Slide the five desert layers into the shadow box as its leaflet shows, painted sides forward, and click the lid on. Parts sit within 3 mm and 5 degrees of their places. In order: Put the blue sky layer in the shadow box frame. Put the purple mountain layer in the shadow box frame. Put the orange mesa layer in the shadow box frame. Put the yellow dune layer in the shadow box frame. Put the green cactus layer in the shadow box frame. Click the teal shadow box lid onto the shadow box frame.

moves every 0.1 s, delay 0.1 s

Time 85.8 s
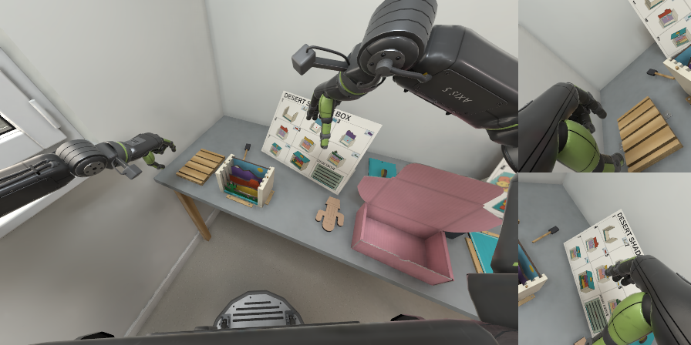C547 R530560343500600500492500600096t515488623i521606624m504606625r487607622l472604602e602538301 L415599356507592539463538416034t515487625i515420626m506456574r490460566l479461559e367556250 E495548

L501498499 E395493
E419494
hold
hold
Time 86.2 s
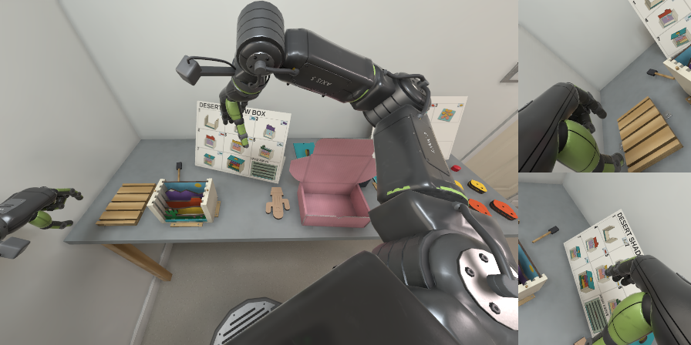C546 R476561344500600499448500585096t515488623i521606624m504606625r487607622l472604602e559538340 L368599304489592538505538408034t515487625i515420626m506456574r490460566l479461559e372557188 E468546

hold
hold
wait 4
Ri501500500r500495501
Rm501500500r500472499l501485506
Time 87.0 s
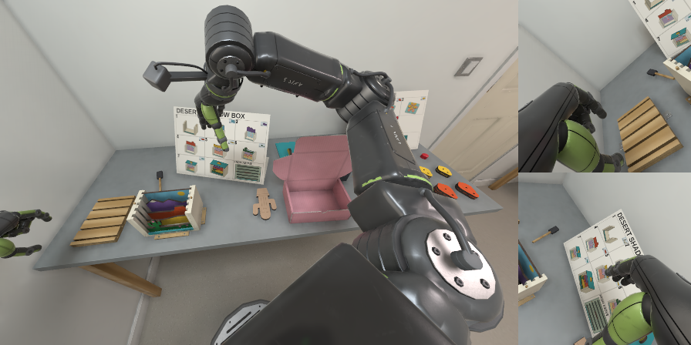C545 R471561343500600499444500583096t515488623i521606624m504606625r487607622l472604602e554538342 L365600298487592537509538408034t515487625i515420626m506456574r490460566l479461559e374557182 E466546

Ri502500500m502500500r501440477l505454502
Rr502441452l507436478
Rr504465447l506452454
Rr503491467l504480458
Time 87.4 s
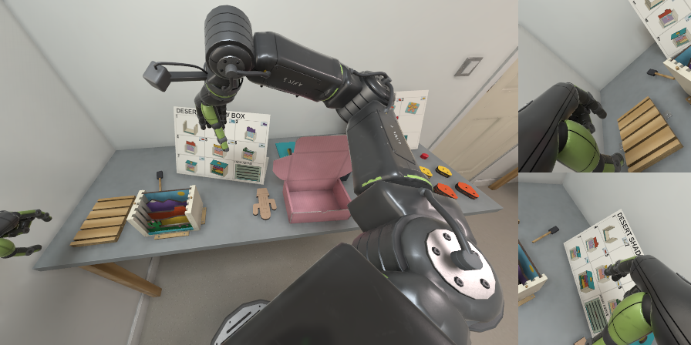C545 R471561343500600499444500583096t515488623i523605624m506606625r488549601l475559604e554538342 L365600298487592537509538408034t515487625i515420626m506456574r490460566l479461559e374557182 E466546

Rr500500488l501499477
Rl501500495
Rr500500498l501501497 B499499501
Rr500500499l500500498 B497494504
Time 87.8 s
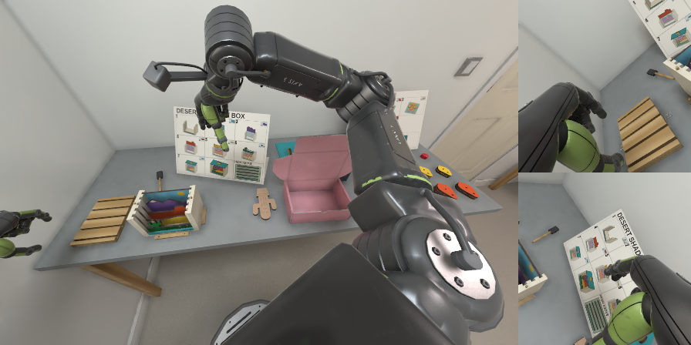C545 R471561343500600499444500583096t515488623i523606624m506606625r490540567l479538562e554538342 L365600298487592537509538408034t515487625i515420626m506456574r490460566l479461559e374557182 E466546

B493485510
Rl500500499 B489476516
B486467522
B483459527
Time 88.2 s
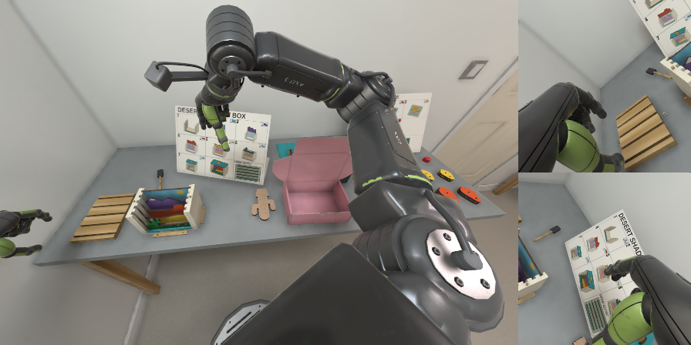C545 R472561343500600500444501583096t515488623i523606624m506606625r490540566l479539560e557538342 L366600298488592537509538408034t515487625i515420626m506456574r490460566l479461559e376557182 E466546

B480453531
B477448535
B475443539
B474439541
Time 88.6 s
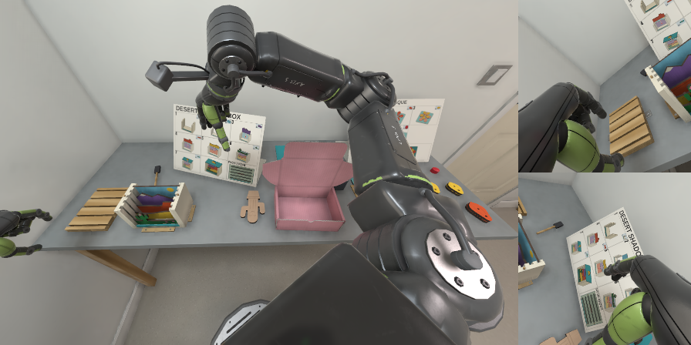C545 R471561343500600499444501583096t515488623i523606624m506606625r490540566l479539560e555538342 L365599298487592537509538408034t515487625i515420626m506456574r490460566l479461559e375557182 E466546

B474437542
B474437542
B474437542
B474439541
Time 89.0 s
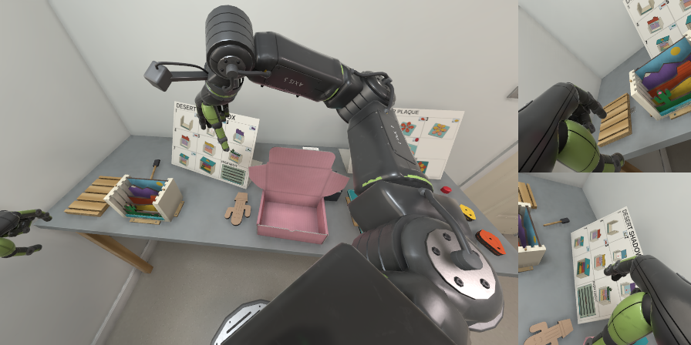C545 R471561344500600499444500583096t515488623i523606624m506606625r490540566l479539560e554538343 L365599298487592537509539408034t515487625i515420626m506456574r490460566l479461559e374557183 E466546

B475441539
B477446536
B480452532
B482459528
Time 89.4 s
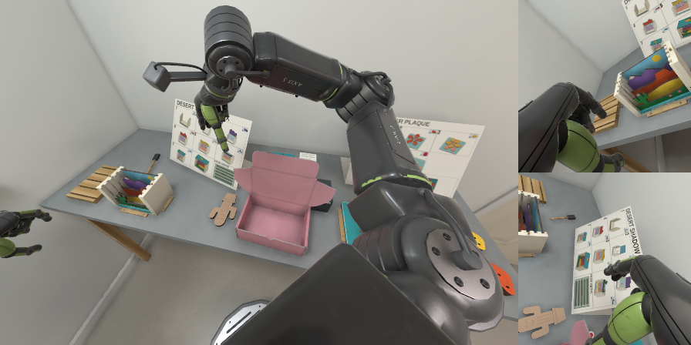C545 R470561343500600499444500583096t515488623i523606624m506606625r490540566l479539560e554538343 L364599298487592537509539408034t515487625i515420626m506456574r490460566l479461559e376557181 E466546

B485466523
B488474517
B492483511
B496492506
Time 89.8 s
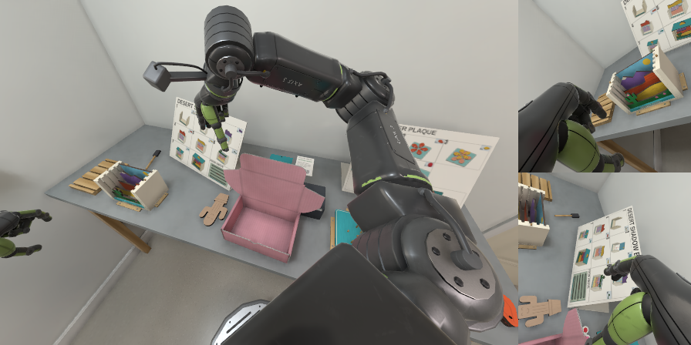C545 R470561343500600499444500583096t515488623i523606624m506606625r490540566l479539560e553538342 L364599298487592537509538408034t515487625i515420626m506456574r490460566l479461559e373557182 E466546

hold
hold
hold
hold
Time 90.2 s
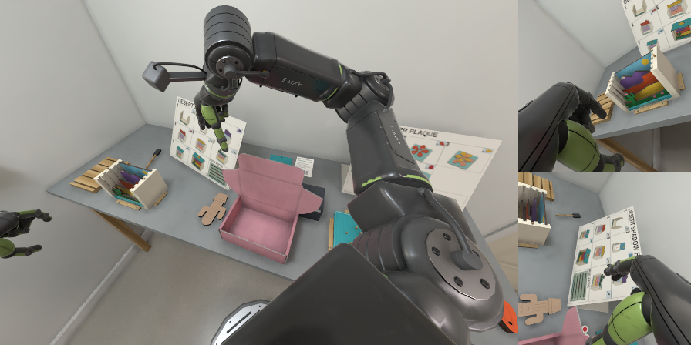C545 R470561343500600499444501583096t515488623i523606624m506606625r490540566l479539560e554538342 L364600298487592537509538408034t515487625i515420626m506456574r490460566l479461559e374557182 E466546

hold
hold
hold
hold
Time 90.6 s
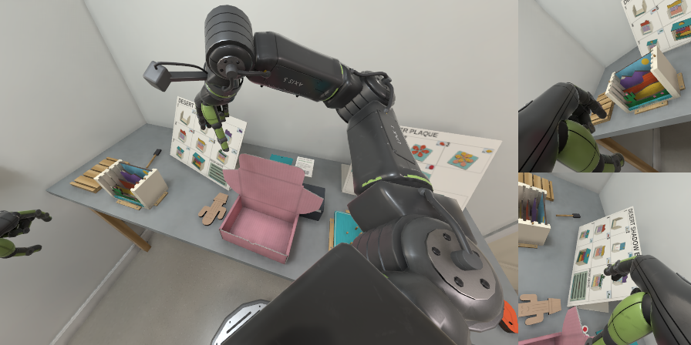C545 R471561343500600499444500583096t515488623i523606624m506606625r490540566l479539560e554538342 L365599298487592537509539408034t515487625i515420626m506456574r490460566l479461559e374557182 E466546

hold
hold
hold
R500500498498501502500
